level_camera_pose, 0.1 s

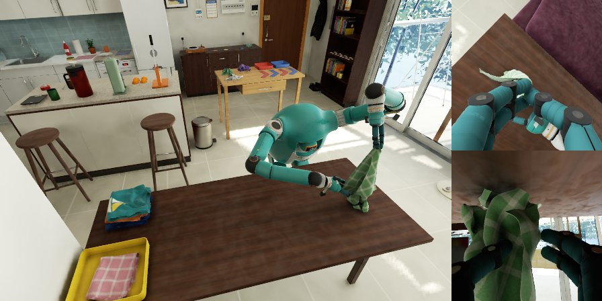R 584 866 851, 86 48 18, -20 0 98, 33, tips 0 -26 145, 12 25 147, -12 25 146. L 642 595 842, 10 88 -46, -66 -29 -70, 0, tips 0 6 146, 12 -2 147, -12 -3 147. Base. Camera 959, -3 58 82, 100 5 0
R646717463586548518480500598033t500500500i500500500m500500500 L660649460510588454434471430000t500500500i500500500m500500500 B500500500

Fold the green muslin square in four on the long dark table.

R645717463586548518480500598025t500504500i500495500m500496500 Lt500486493i500512494m500513494
